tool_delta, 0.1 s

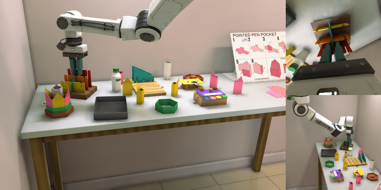R -289 348 1120, 1 100 0, -98 1 22, 17. Base. Camera 443, 0 38 93, 100 -1 0

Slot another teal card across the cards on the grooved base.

R500499493500500500500
